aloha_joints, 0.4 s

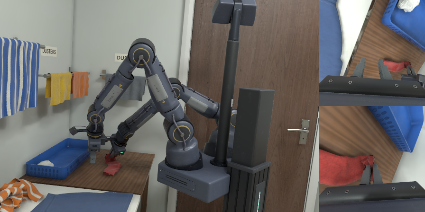R joints -60 83 -30 73 -42 29 10, 559 138 52, 64 -15 -76, 74 -17 65, 6. L joints 52 15 11 119 8 27 7, 366 397 135, 32 -19 -93, 79 -48 38, 33. Torso joints 539. Base. Camera -678 1130 552, 67 -73 -13, -73 -68 8
[0.906, 0.266, 0.194, 2.068, 0.138, 0.473, 0.126, 0.30, -1.043, 1.456, -0.517, 1.283, -0.741, 0.507, 0.180, 0.05, 0.539, 0.000, 0.000, 0.000]

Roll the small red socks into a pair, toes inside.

[0.906, 0.266, 0.194, 2.068, 0.137, 0.473, 0.127, 0.30, -1.109, 1.509, -0.544, 1.274, -0.712, 0.565, 0.281, 0.06, 0.539, 0.000, 0.000, 0.000]
